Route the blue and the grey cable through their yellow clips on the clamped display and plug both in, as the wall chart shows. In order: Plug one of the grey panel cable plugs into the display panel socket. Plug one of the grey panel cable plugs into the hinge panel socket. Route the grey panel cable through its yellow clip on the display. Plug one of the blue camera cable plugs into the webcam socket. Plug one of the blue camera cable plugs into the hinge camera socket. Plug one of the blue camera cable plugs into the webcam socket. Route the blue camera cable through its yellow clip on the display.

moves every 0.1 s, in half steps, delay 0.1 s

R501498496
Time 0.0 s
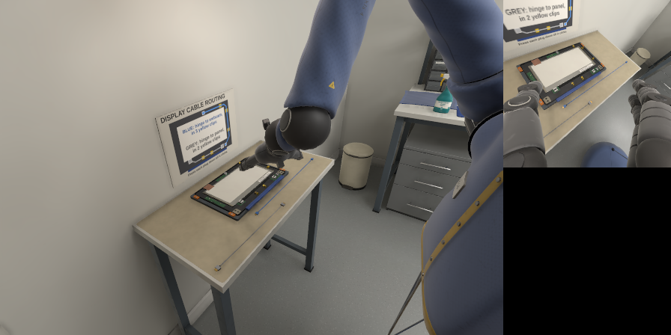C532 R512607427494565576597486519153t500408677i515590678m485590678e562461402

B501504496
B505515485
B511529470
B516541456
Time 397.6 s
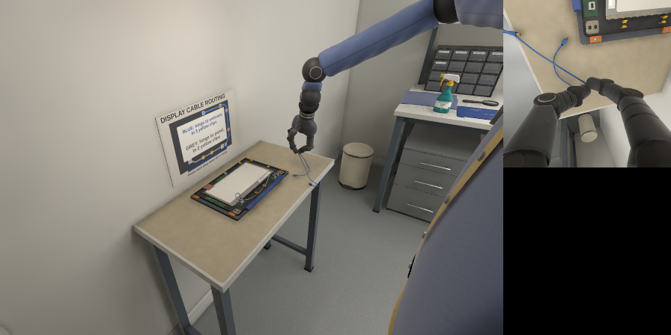C532 R550640508494597524433478571017t500495675i515508676m485561678e649505471

R509426504494486500500
R509432504494478498500
R509438504494470498500e520478493
R509442504494466498500
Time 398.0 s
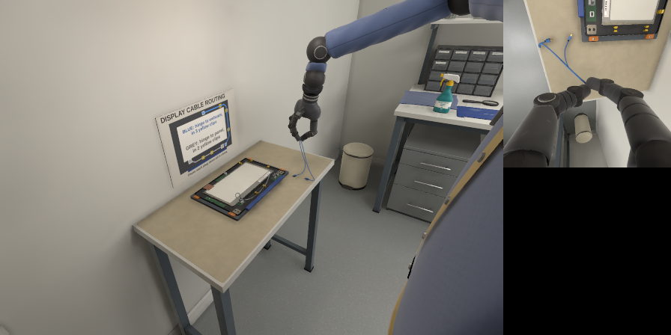C532 R552625509491598519426481564017t500495675i515508676m485561678e656500469

R510442506494464498500
R511446504496464499500
R507450505496464499500
R507456503496462499500
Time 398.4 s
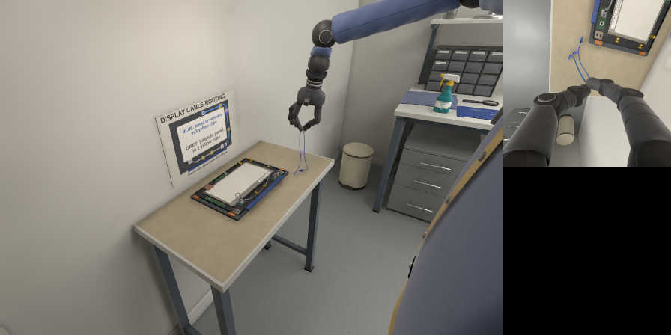C532 R554614510488598513412483544017t500495675i515507676m485561678e662496467

R506466502496462499500
R506476502496464499500e498488499
R504484501499464497500
R502488501499462497500
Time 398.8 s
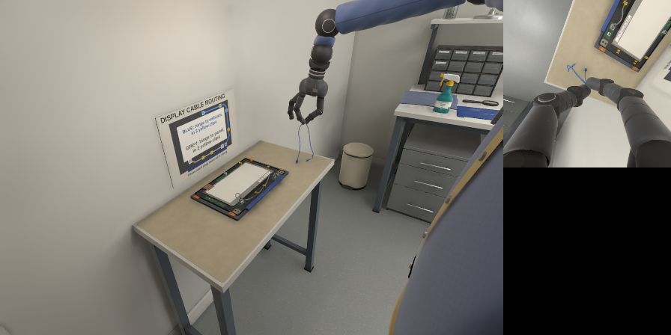C532 R556608511486599507403485519017t500495675i515508676m485561678e664494466

R503492499499462497500
R504492500501464498500
R504492500500464500500
R504492500498464499500
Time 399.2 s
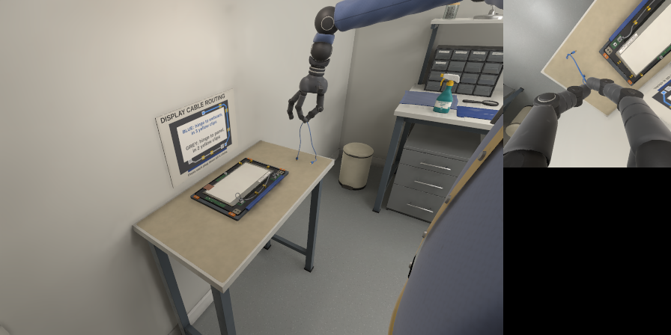C532 R556606511486599503401486493017t500495675i515508676m485561678e663492466

R502492501499464497500e483488504
R500492500501462498500
R500490500500462500500
R503492499498464499500
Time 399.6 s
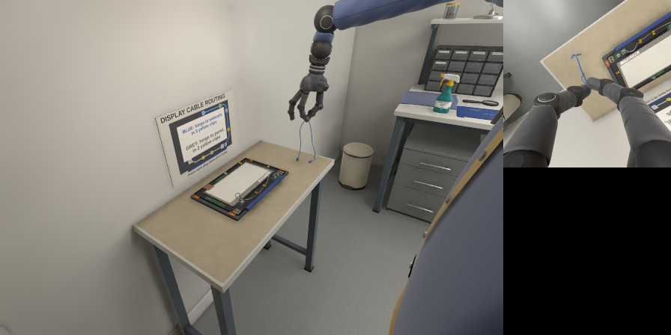C532 R557605512486599498407487466017t500495675i515508676m485561678e661490466

R503492499499464497500
R502492501501464498500
R503492499501462498500
R503494497500462500500e479488505
